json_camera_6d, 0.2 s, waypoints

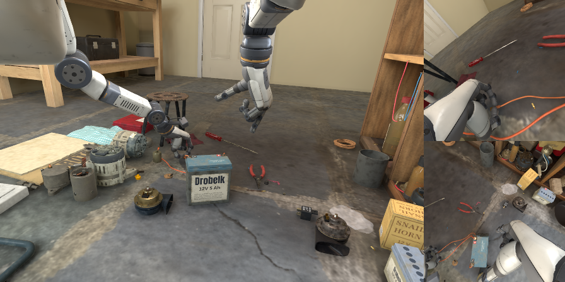R 62 -68 627, -57 54 62, 74 66 11, 72, tips 15 -12 123, 16 105 124, 6 43 74, -10 40 66, -21 39 60. L -108 64 951, 5 94 33, -51 31 -80, 0, tips 17 -37 106, 22 -53 108, 7 -45 63, -10 -43 56, -22 -42 51. Camera 441, 4 -93 -37
{"right": {"position": [0.062, -0.068, 0.627], "rotation": [0.351, -0.525, 0.775, 0.743, 0.661, 0.111], "gripper": 0.072, "thumb": [0.015, -0.012, 0.123], "index": [0.016, 0.105, 0.124], "middle": [0.006, 0.043, 0.074], "ring": [-0.010, 0.040, 0.066], "little": [-0.021, 0.039, 0.060]}, "left": {"position": [-0.108, 0.064, 0.951], "rotation": [0.859, 0.128, -0.495, -0.509, 0.309, -0.803], "gripper": 0.000, "thumb": [0.017, -0.037, 0.106], "index": [0.022, -0.053, 0.108], "middle": [0.007, -0.045, 0.063], "ring": [-0.010, -0.043, 0.056], "little": [-0.022, -0.042, 0.051]}}

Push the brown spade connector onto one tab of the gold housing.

{"right": {"position": [0.035, -0.056, 0.631], "rotation": [0.658, -0.313, 0.685, 0.454, 0.891, -0.029], "gripper": 0.071, "thumb": [0.015, -0.012, 0.123], "index": [0.015, 0.106, 0.124], "middle": [0.006, 0.043, 0.074], "ring": [-0.010, 0.041, 0.067], "little": [-0.021, 0.039, 0.060]}, "left": {"position": [-0.108, 0.064, 0.951], "rotation": [0.859, 0.128, -0.496, -0.509, 0.310, -0.803], "gripper": 0.001, "thumb": [0.020, -0.045, 0.102], "index": [0.020, -0.045, 0.102], "middle": [0.007, -0.045, 0.063], "ring": [-0.010, -0.043, 0.056], "little": [-0.021, -0.041, 0.052]}}
